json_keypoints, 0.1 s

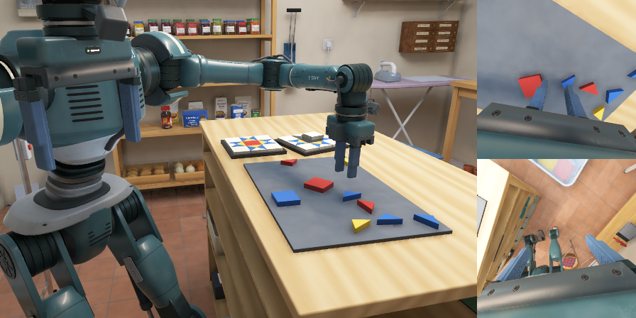R 356 -217 253, 0 0 -100, 0 -100 0, 110. L 505 330 68, 0 0 -100, 83 -56 0, 34. Base. Camera 725 -475 376, -51 79 -33, 84 54 -2
{"right": {"points": [355.5, -216.9, 372.6, 355.5, -151.9, 252.6, 355.5, -281.9, 252.6]}, "left": {"points": [504.9, 329.7, 188.1, 526.8, 314.9, 68.0, 482.5, 345.2, 68.2]}, "base": [0.0, 0.0, 0.000]}

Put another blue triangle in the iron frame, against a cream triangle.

{"right": {"points": [355.4, -216.8, 372.8, 355.3, -151.7, 252.9, 355.3, -281.7, 252.8]}, "left": {"points": [519.6, 310.7, 179.4, 542.1, 295.7, 59.5, 497.7, 326.1, 59.4]}, "base": [0.1, -0.1, 0.000]}
